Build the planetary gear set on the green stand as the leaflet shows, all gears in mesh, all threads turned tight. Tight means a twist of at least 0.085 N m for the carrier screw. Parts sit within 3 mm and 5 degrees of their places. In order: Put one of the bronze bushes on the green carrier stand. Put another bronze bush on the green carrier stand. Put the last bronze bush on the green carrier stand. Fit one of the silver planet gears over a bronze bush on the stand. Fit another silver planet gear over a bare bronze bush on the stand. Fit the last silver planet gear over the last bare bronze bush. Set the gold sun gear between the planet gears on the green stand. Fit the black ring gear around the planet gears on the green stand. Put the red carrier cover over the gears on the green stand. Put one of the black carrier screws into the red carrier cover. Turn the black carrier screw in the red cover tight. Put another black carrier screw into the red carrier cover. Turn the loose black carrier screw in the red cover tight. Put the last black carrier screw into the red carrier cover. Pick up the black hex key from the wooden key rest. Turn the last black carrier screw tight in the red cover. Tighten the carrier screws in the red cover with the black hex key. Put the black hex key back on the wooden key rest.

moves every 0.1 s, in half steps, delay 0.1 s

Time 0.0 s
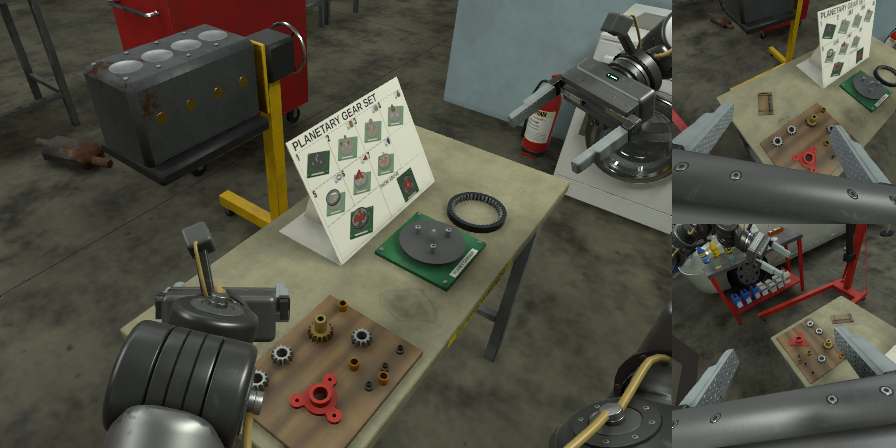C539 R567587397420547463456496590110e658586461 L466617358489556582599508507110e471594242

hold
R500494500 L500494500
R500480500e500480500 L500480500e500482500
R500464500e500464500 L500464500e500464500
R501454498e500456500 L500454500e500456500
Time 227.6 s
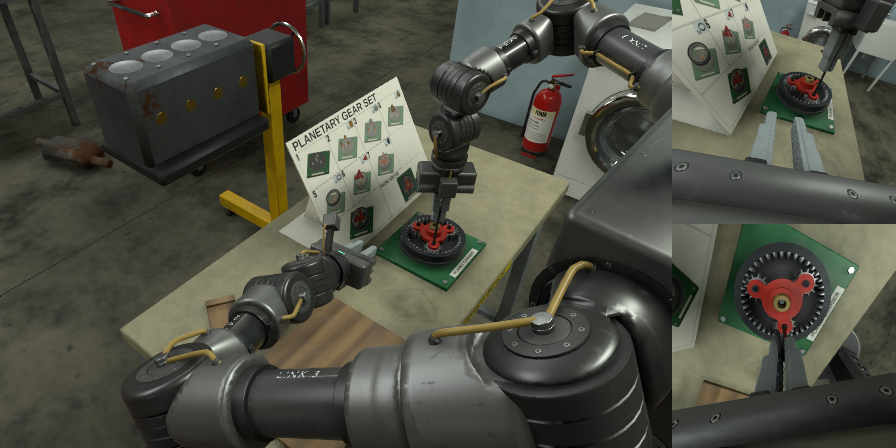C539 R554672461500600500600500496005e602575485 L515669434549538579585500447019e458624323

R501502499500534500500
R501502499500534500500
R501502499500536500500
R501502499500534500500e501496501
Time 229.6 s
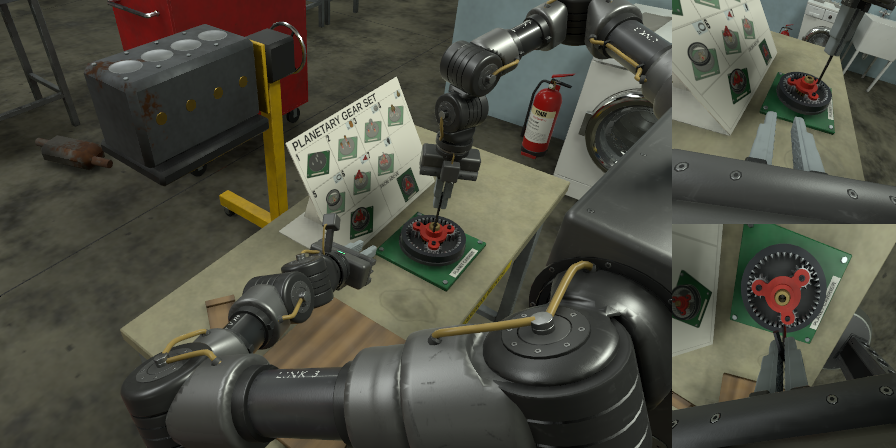C539 R553663462494600497599505490005e608571486 L515669434549538579585500447019e458624323

R494492508497468511500
R494492508497468511500
R494494508497466508500e520498504
R492496510495466510500e518496502
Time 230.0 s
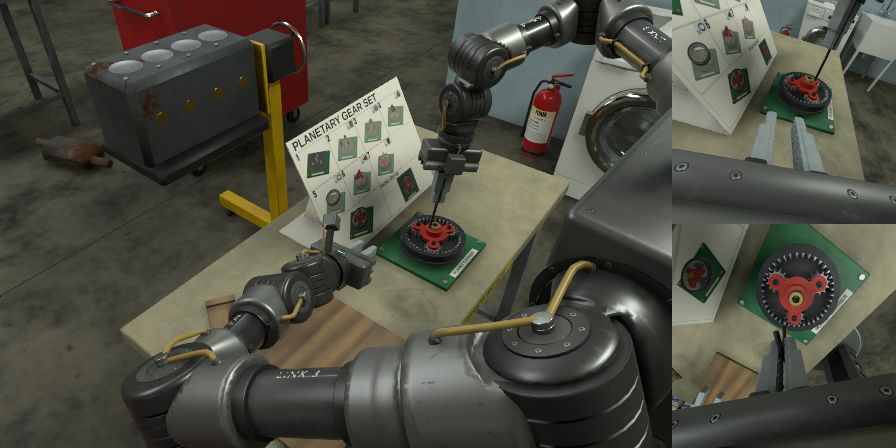C539 R552661463488599492598513515005e614571487 L515669434549538579585500447019e458624323

R494496511497466511500
R494496511497468511500
R495498510497468511500
R495500510495466510500
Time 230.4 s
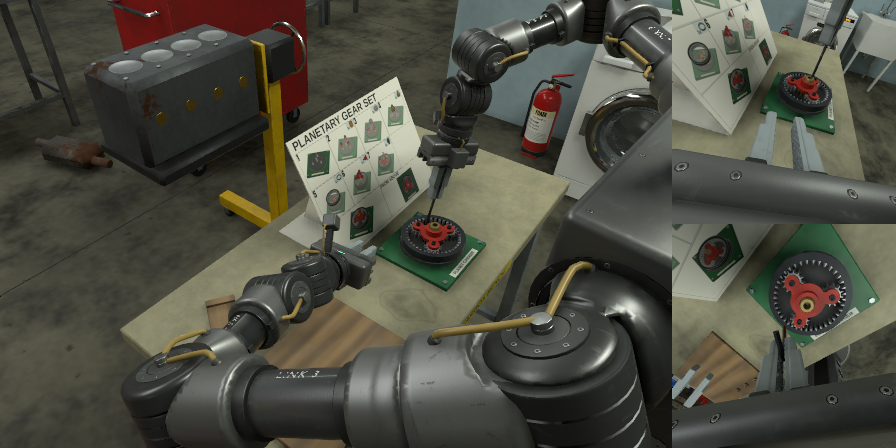C539 R551660466483598486590521539005e618571488 L515669434549538579585500447019e458624323

R494500508495466510500 L501500501
R492500510498468510500 L512498511
R495500510498468510500 L526494523
R495500510495466510500 L539490535
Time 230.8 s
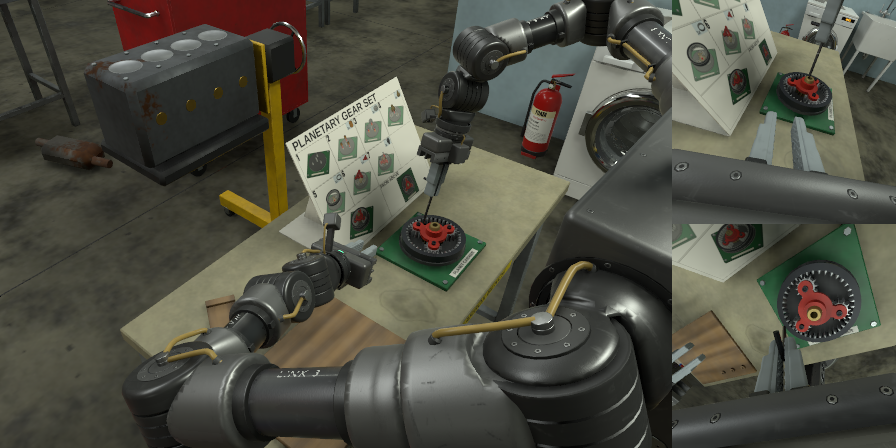C539 R549661468481596478576529559005e620572488 L516668435549538579585500447019e458624324

R497500511495466510500 L546490542
R497500511497466511500 L557488551
R495500510497470511500 L563486559
R497500506497482506500 L570486566
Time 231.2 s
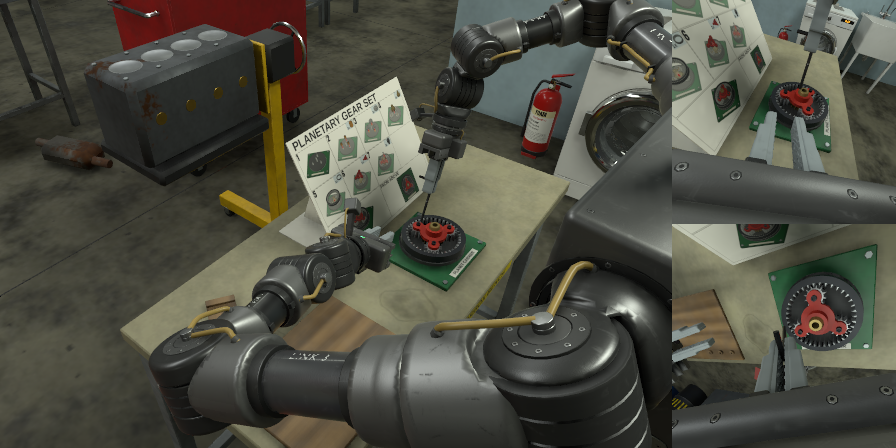C539 R548661470480593470556536575005e620572488 L526666444549538579585500447019e463625335

L569492567
L562500566
L552510558
L539514549
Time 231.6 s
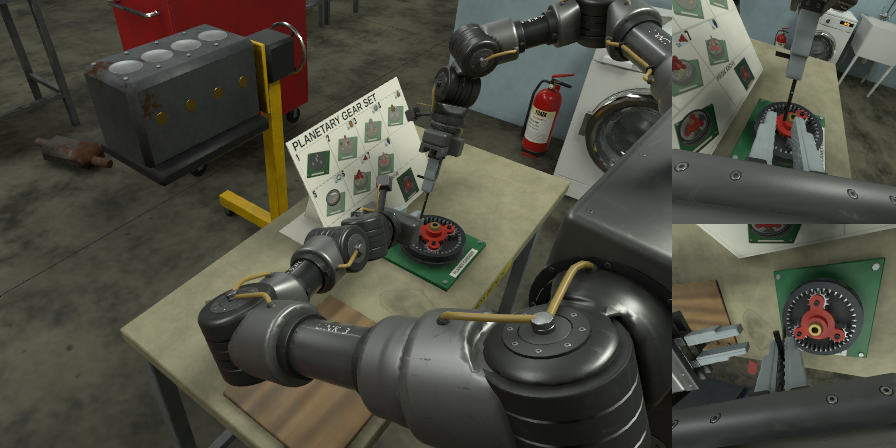C539 R548661471480592467549538578005e620573488 L540665459549538579585500447019e473627351

L528516540
L517512528
L512510519
L505504509
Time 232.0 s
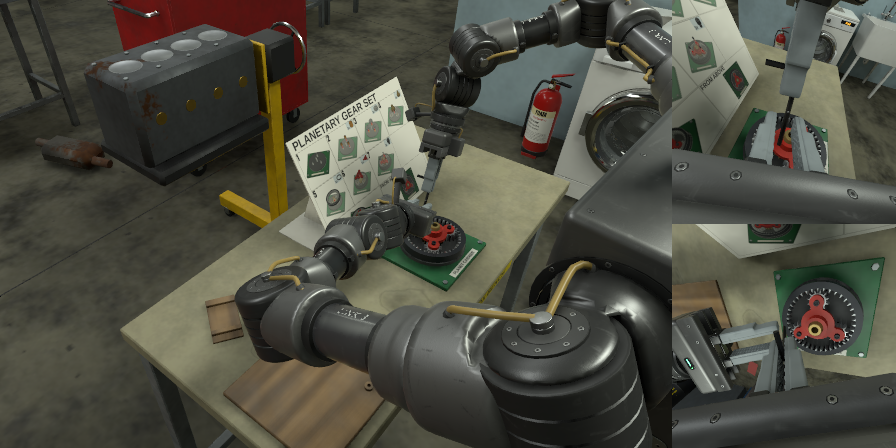C539 R548661471480592468549538578005e620573488 L547668468549538579585500447019e482628359

hold
hold
L500500500500500500481
hold
hold
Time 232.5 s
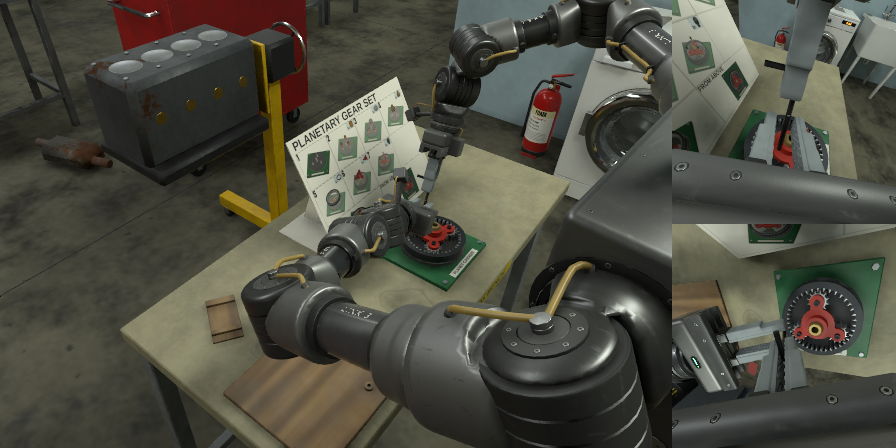C539 R548661471480593468549538578005e620573488 L547669469549538579585500447019e483629360

R501500499500498500500
hold
hold
hold
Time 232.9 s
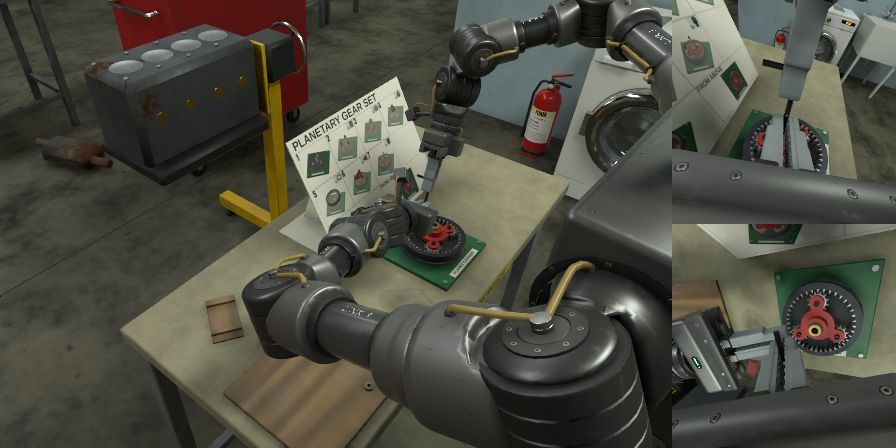C539 R548661471480593468549538579005e620573488 L548669469549538579585500447005e483629360

hold
R501500499500500500518
hold
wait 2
R500498500
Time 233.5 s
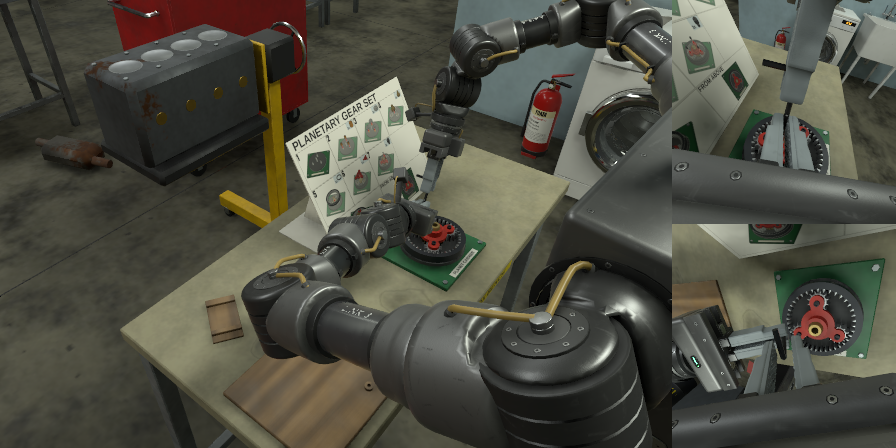C539 R548661471480593468549538579023e620573488 L547669469549538579585500447005e483629360

Re496492498
hold
hold
hold
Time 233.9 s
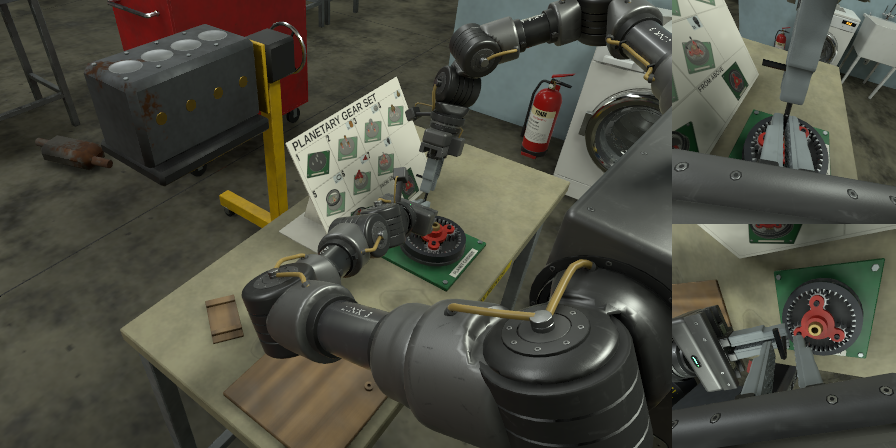C539 R548661471480593468549538579023e620572488 L547669469549538579585500447005e483628360

R504482507
R511466515
R524466532507504502500
R536478546512510505500 L499498496
